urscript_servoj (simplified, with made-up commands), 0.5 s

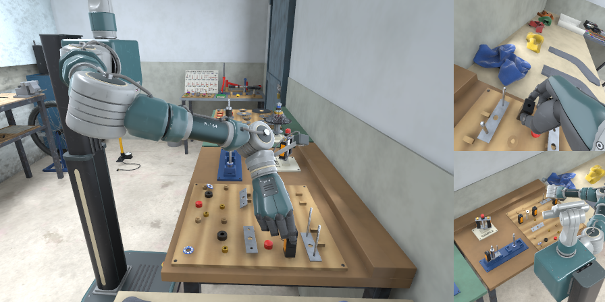R joints 80 58 -100 88 43 -79 137, 608 -410 58, 34 1 -94, 4 -100 0, 8, tips 15 30 124, 16 64 125, 6 44 70, -10 40 62, -21 40 56. Torso joints 732. Base. Camera 498 -869 440, -6 92 -38, 100 7 1
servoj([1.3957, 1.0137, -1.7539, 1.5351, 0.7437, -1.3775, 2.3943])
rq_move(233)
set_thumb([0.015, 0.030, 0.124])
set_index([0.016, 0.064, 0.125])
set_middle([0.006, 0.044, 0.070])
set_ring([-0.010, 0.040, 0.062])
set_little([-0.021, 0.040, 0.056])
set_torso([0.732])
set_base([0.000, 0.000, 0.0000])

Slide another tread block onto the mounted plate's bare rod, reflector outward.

servoj([1.4247, 1.0340, -1.7350, 1.5662, 0.7586, -1.4080, 2.3602])
rq_move(255)
set_thumb([0.017, 0.049, 0.118])
set_index([0.019, 0.046, 0.118])
set_middle([0.006, 0.044, 0.065])
set_ring([-0.010, 0.041, 0.058])
set_little([-0.021, 0.040, 0.053])
set_base([0.000, 0.000, 0.0001])
